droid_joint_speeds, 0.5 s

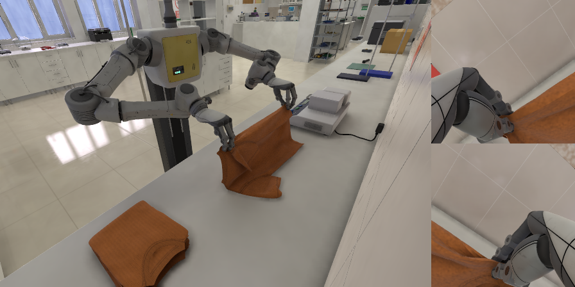R joints 44 64 -62 121 5 -62 84, 682 -249 181, 44 1 -90, 90 3 44, 1, tips 16 38 135, 25 54 136, 8 56 138, -11 51 132. L joints 50 54 -67 123 3 -78 88, 668 171 181, 44 1 -90, -90 -3 -44, 0, tips 17 -42 135, 27 -55 136, 5 -55 136, -11 -52 132. Torso joints 815. Base. Camera 1075 -676 571, -61 57 -55, 70 71 -4

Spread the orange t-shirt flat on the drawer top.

[-0.32, 0.00, -0.08, 0.14, -0.44, -0.04, 0.18, 1.00, 0.000, 0.000, 0.000, 0.000, 0.000, 0.000, 0.000, 0.000, 0.000, 0.000, 0.000, 0.000, -0.27, -0.01, -0.16, 0.14, -0.40, -0.08, 0.14, 1.00, 0.000, 0.000, 0.000, 0.000, 0.000, 0.000, 0.000, 0.000, 0.000, 0.000, 0.000, 0.000, -0.002, 0.000, 0.000, 0.000]
